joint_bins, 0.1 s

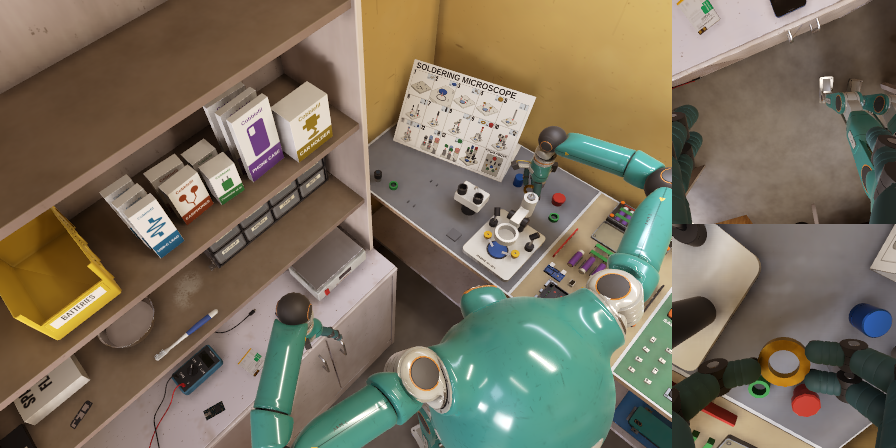R joints 84 79 -79 90 -82 78 -126, 493 -383 94, 1 1 -100, 90 -43 0, 30, tips 0 -25 129, 12 22 131, -12 22 130. L joints 116 131 -96 138 -72 93 -61, 223 421 204, 0 0 -100, 0 -100 0, 126, tips 0 75 145, 12 -74 147, -12 -74 147. Torso joints 476. Base. Camera -198 390 1350, 54 -11 -84, -33 -94 -9

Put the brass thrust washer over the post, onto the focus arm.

135 130 132 127 132 139 127 30 128 128 128 128 128 128 128 128 128 128 128 128 128 128 128 128 255 128 128 128 128 128 128 128 128 128 128 128 128 128
